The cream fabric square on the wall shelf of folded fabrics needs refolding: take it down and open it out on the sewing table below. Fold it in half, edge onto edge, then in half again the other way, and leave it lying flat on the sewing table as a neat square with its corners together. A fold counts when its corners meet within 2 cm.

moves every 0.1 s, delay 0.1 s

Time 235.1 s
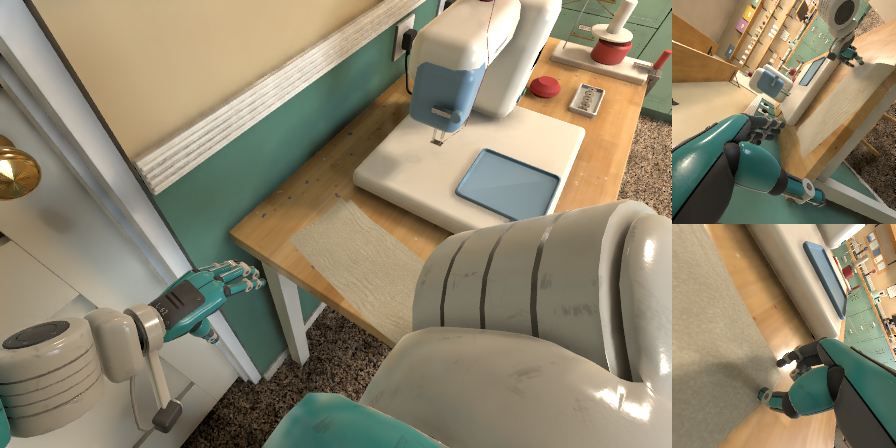C552 R550622307497600496555505583016t510513582i510548583m504529549r493526544l486526539e553572243 L471590292527591531440541431064t510508581i514431582m503431583r492430580l481431568e429538230 E445552

hold
Ri499504500
hold
R501504499501500499500
R501503499502500498500i498505501e500500499
Re501500500
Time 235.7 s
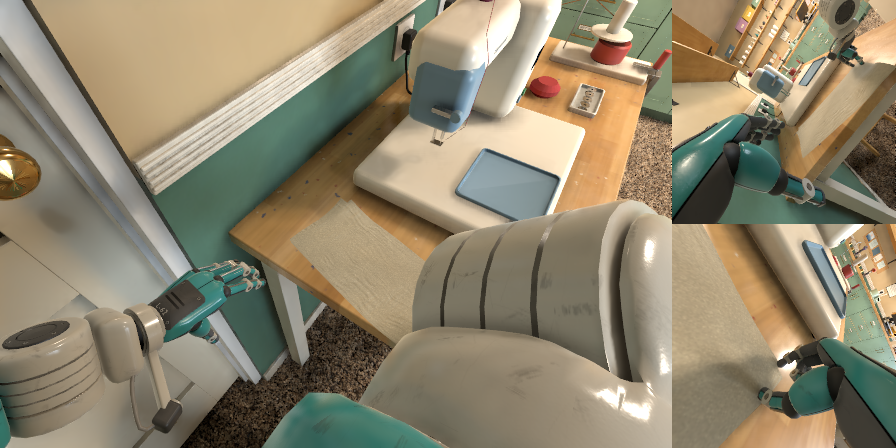C552 R550622307497600497555504583016t510513582i510548582m504529549r493526544l486526539e553572243 L471590292527591531440541431064t510508581i514431582m503431583r492430580l481431568e429538230 E445552

hold
hold
R501503498501500499500i499506500e500500500
R501503498502500498500e500499499
hold
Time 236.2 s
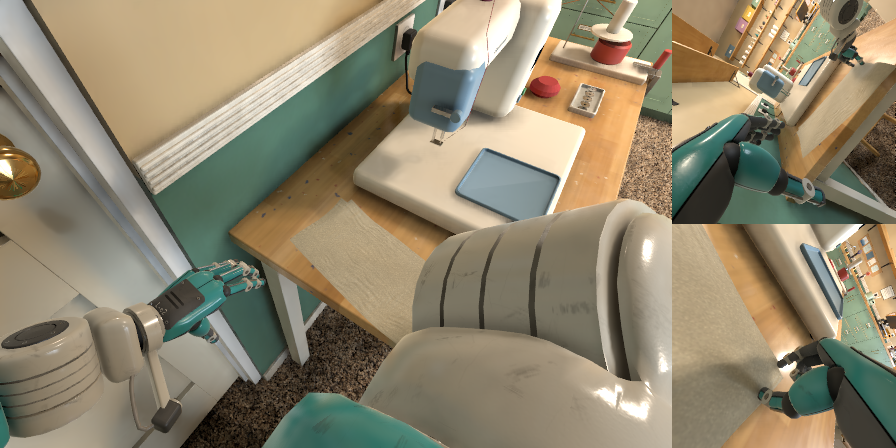C552 R550622307499600499555501583016t510513582i509549583m504529549r493526544l486526539e553571242 L471589292527591531440541431064t510508581i514431582m503431583r492430580l481431568e429538230 E445552

Ri500504500
Ri500502500
Ri500501500
R501502500500501500500
R501502499500502501500i501500500e501501502
R501502499499504501500t499499501e503500504
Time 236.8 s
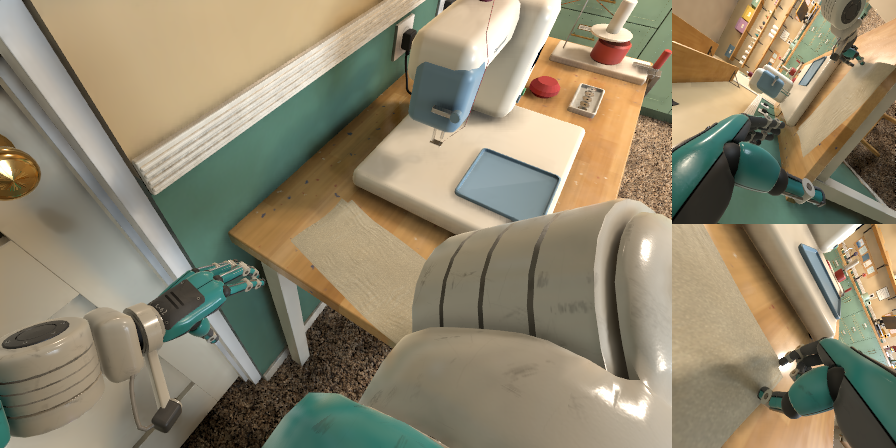C552 R550622307500600500556500583018t510513582i509552583m504529549r493526544l486526539e553571242 L471590292526591531440541431064t510508581i514431582m503431583r492430580l481431568e429538230 E445552

R502502498499507501500i500499500e503500505
R502503498500509500500t500503499i501495499e502501505
R502503497500510500500t501510498i501489498m500500498r500500499l500500499e502501505
R502502497500510500500t501513497i501487497r500500498l500500498
R502502497500510500500t501509499i501492499m500500498
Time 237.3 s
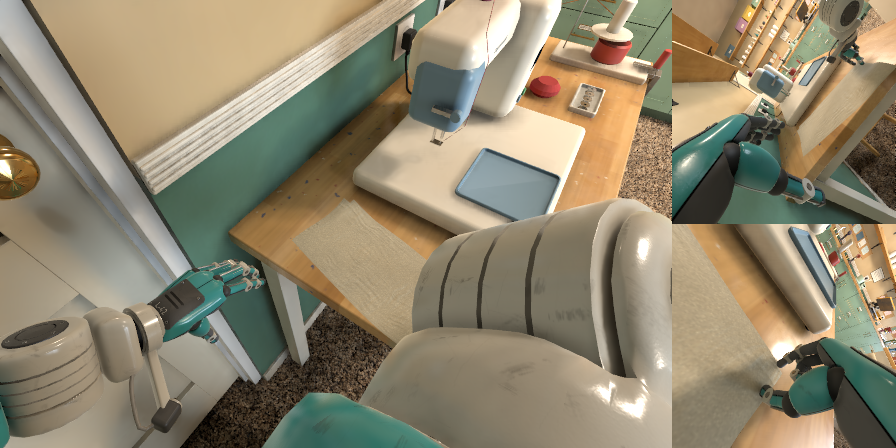C552 R550622307499600500566501576013t510515582i511547582m504529549r493526544l486526539e555570244 L471590292527591531440541431064t510508581i514431582m503431583r492430580l481431568e429538230 E445552

R501502498500509500500t500505499i500497500m500500498r500500498l500500498
Rt500502500i500499500m500500498r500500498
R501502498t500501500i499500500m500500498
R501502498500501500500t500499501m500500499r500501499l500501499
Rr500501500l500501500
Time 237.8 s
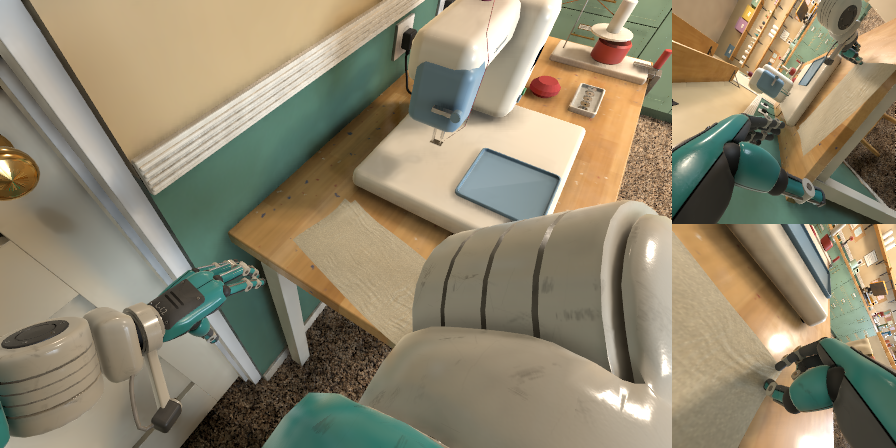C552 R551622306499600500574501568005t511521581i511543581m504529545r494526540l486526536e553572244 L471590292526591531440541431064t510508581i514431582m503431583r492430580l481431568e429538230 E445552

Rt500498501i500501501m500500501r500501501l500500501
R501500499r500500501
R501493499t499494501i499504501m500500501r500500501
R501486499499499500500t499489501i499509501m500500501r500500501l500500501
R501486498498493501500t500487500i500511500m500501502r500499502l500499502
R502491497497488502500t500490500i500509500m500500501
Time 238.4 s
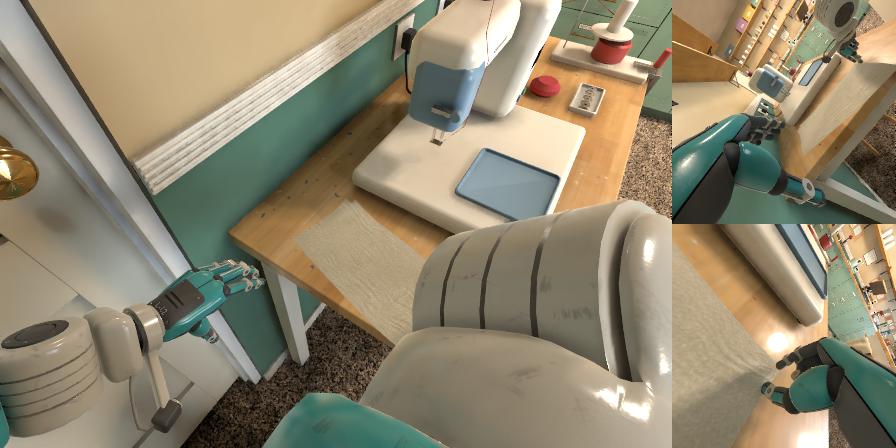C552 R551619306499600499574501567012t510516582i510547583m504529546r494527541l486526537e553571243 L471590292526591531440541431064t510508581i514431582m503431583r492430580l481431568e429538230 E445552

R503495497497485503500t500494500m500500502r500500502l500500501
R503497496497483503500e518480503
R503497496496483503500e518479504
R503497497496485503500m500500501e515482505
R502498498498490502500
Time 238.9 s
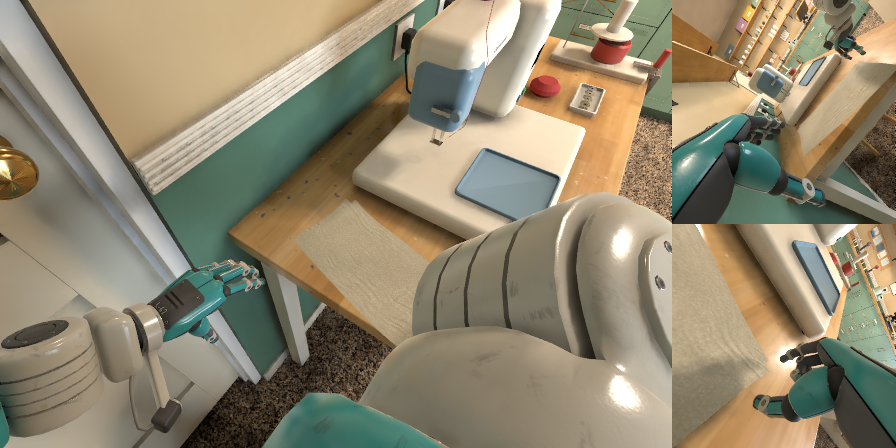C552 R552617305496600492553509584027t510506582i510556583m504529549r494527544l486526539e562562244 L471590292526591531440541431064t510508581i514431582m503431583r492430580l481431568e429538230 E445552

hold
hold
hold
R490496502497493501500
R479494506494486502500
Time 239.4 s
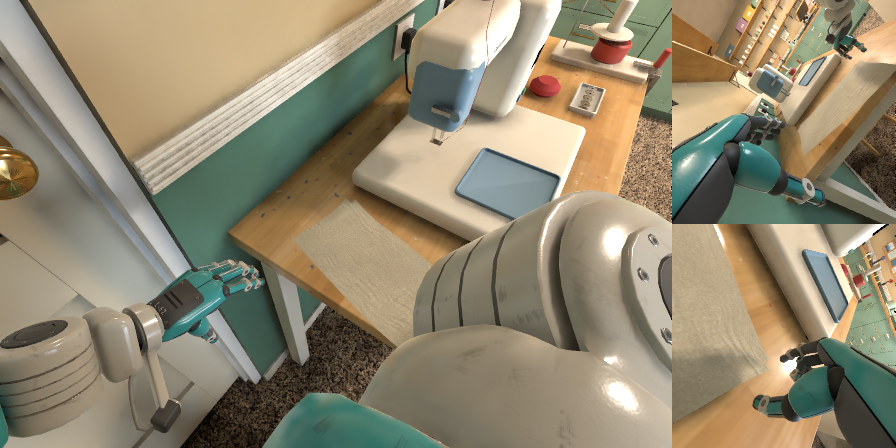C552 R552616304495599490545511588027t510506582i510556583m504529549r494527544l486526539e564559245 L470589292526591531440541431064t510508581i514431582m503431583r492430580l481431568e429538230 E445552

R475493507493484502500e507500524
R475492507493484502500e503505521
R474492506493483502500e499509520
R474493506493483502500e497511522
R475497508493483501500e495513524
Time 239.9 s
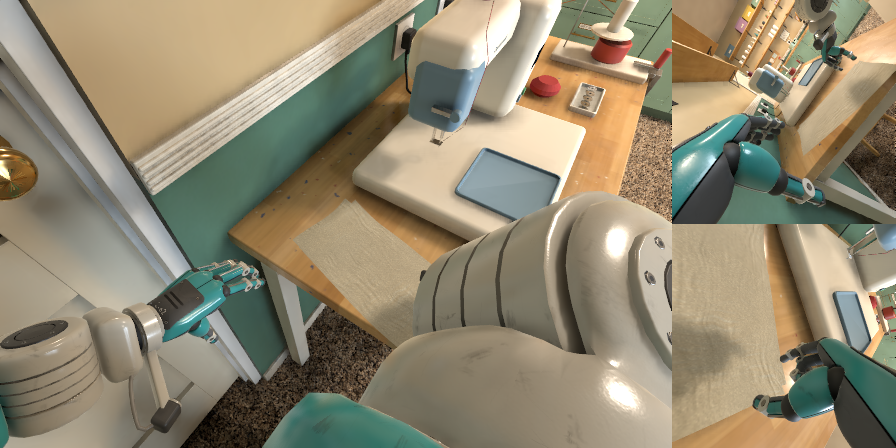C552 R540613308496597476519524595027t510506582i510556583m504529549r494527544l486526539e566560255 L470589292526591531440541431064t510508581i514431582m503431583r492430580l481431568e429538229 E445552

R476502511494483500500e493515526
R476505512495482500500e492512529
R476505512495481500500
R476505511495482500500
R478506510496484500500
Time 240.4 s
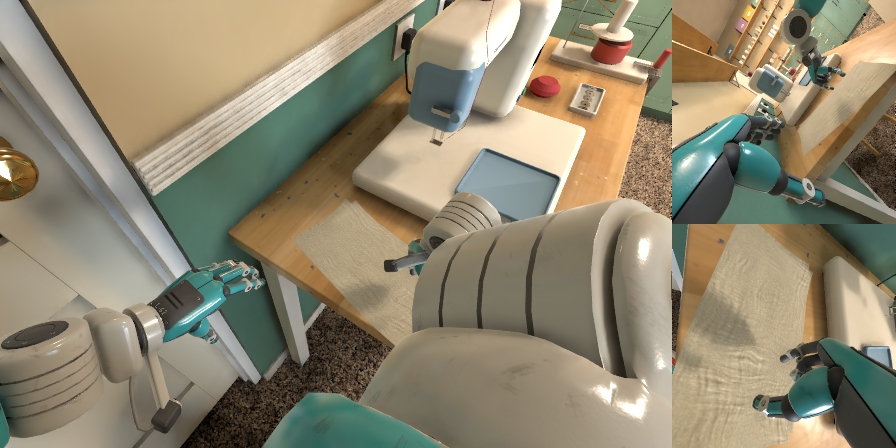C552 R527614313505594466487535593027t510506582i510556583m504529549r494527544l486526539e563566269 L471590292526591531440541431064t510508581i514431582m503431583r492430580l481431568e429538229 E445552

R486508506498490500500
R494509502499496500500
R499510500
R500509499
R500506498
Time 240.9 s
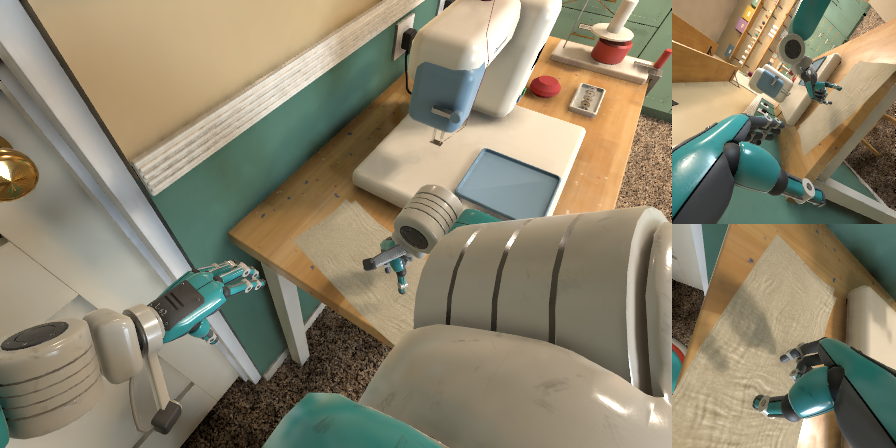C552 R521618316511592463473539588027t510506582i510556583m504529549r494527544l486526539e560568277 L471590291526591531440541431064t510508581i514431582m503431583r492430580l481431568e429538229 E445552

hold
hold
hold
R499501496
R497501493500501500500
R495501490i501502500
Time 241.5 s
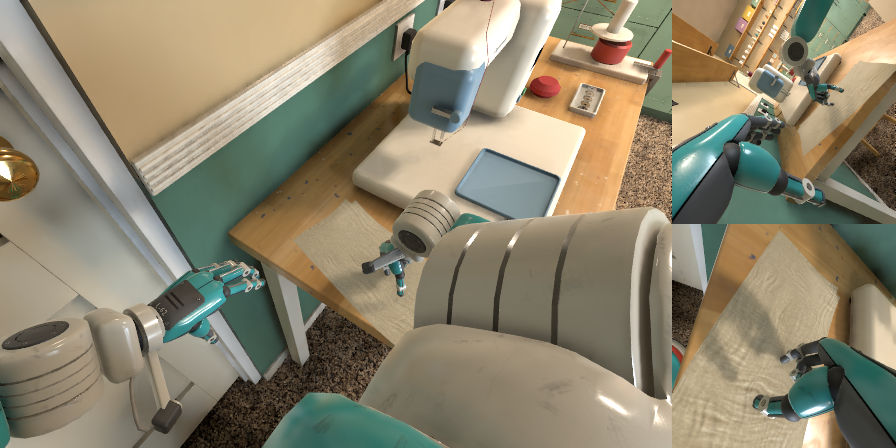C552 R520620317511592463473538588027t510506582i509555583m504529549r494527544l486526539e559569277 L471590292526591531440541431064t510508581i514431582m503431583r492430580l481431568e429538229 E445552

R494501488500501500500
R494501488500501500500
R494501489499502500500i502502500
R494501489499502500500
R494501489
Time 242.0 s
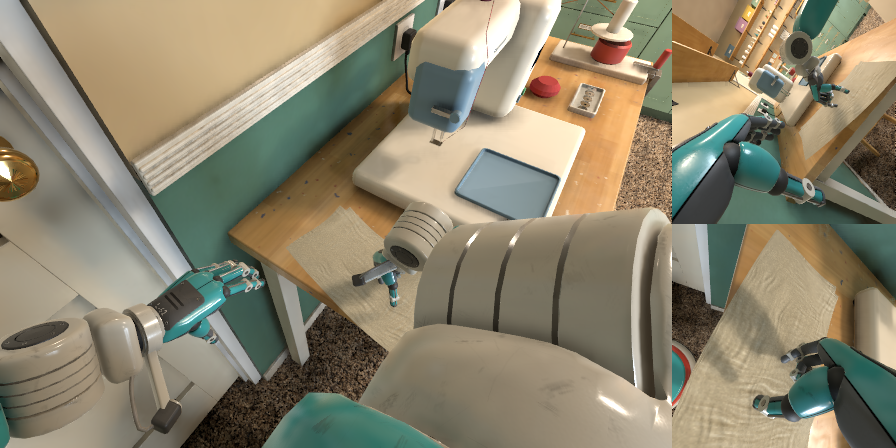C552 R517620312510593464475538589027t510506582i509556582m504529549r494527544l486526539e558570274 L471590292526591531440541431064t510508581i514431582m503431583r492430580l481431568e429538229 E445552

R496501492
hold
hold
Ri501502501
hold
R500496497
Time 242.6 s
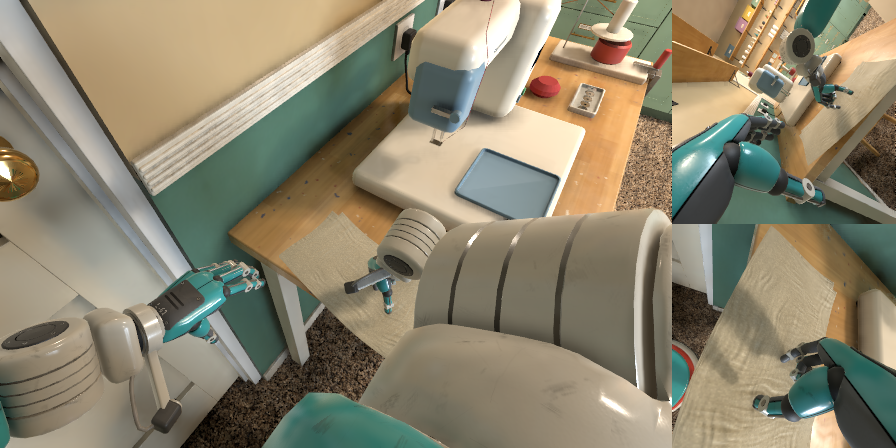C552 R515620310510593464476538589027t510506582i510556583m504529549r494527544l486526539e558571273 L471590292526591531440541431064t510508581i514431582m503431583r492430580l481431568e429538229 E445552

R501489497
R498486504500503500500
R492488516500506500500i499499500
R486493527501509500500
R482498533501511500500
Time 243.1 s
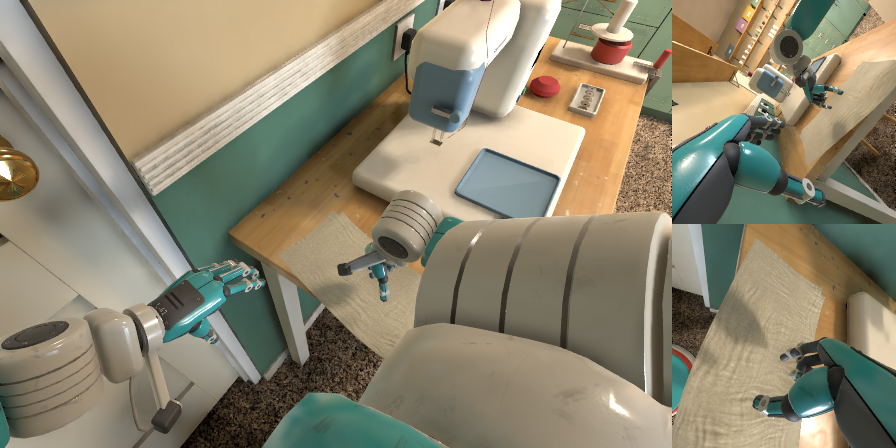C552 R514615313508592463480538590028t510506582i511558583m504529549r494527544l486526539e557571276 L471590292526591531440541431064t510508581i514431582m503431583r492430580l481431568e429538230 E445552

R480500537501513500500
R480500538501513500500
R480499538502512500500
R481499537502512500500
R481500537501513500500
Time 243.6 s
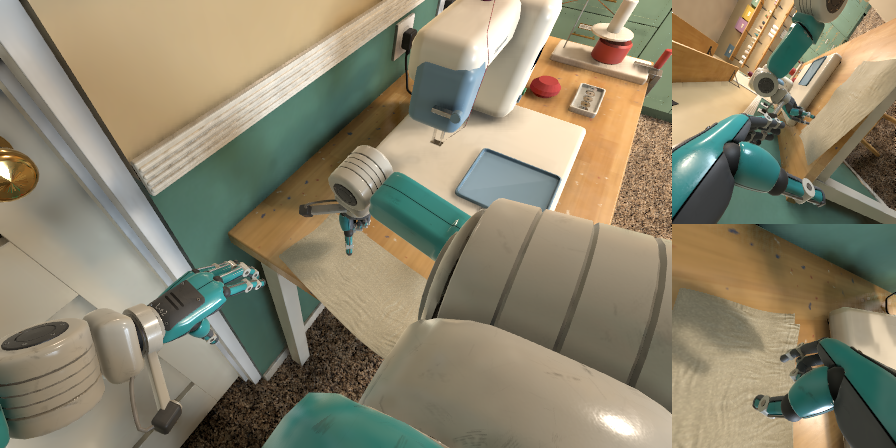C552 R503615332501593463500537593027t510506582i510557583m504529549r494527544l486526539e542575290 L471590291526591531440541431064t510508581i514431582m503431583r492430580l481431568e429538229 E445552

R480500537501513500500
R484499529502509500500
R492499513
R499499502
R501499498500501501500
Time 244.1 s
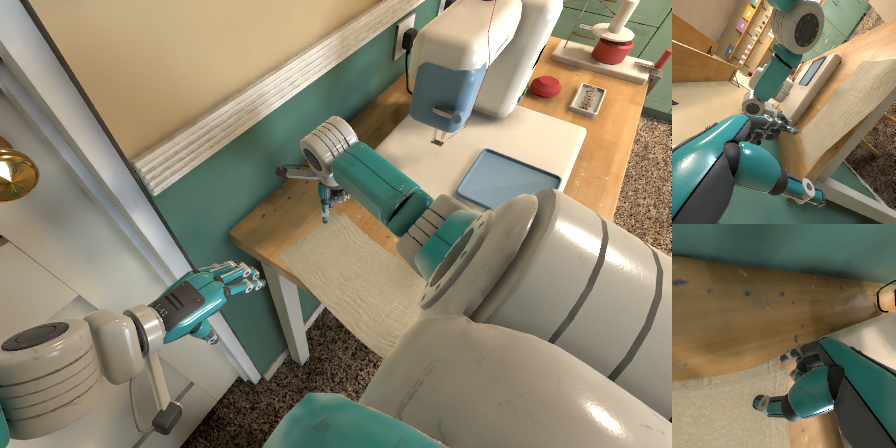C552 R495616348494594466516535592027t510506582i510557583m504529549r494527544l486526539e527573300 L471590291526591531440541431064t510508581i514431582m503431583r492430580l481431568e429538229 E445552

R501499498
R501499498500500500500
R501501498
R502506497
R502508497
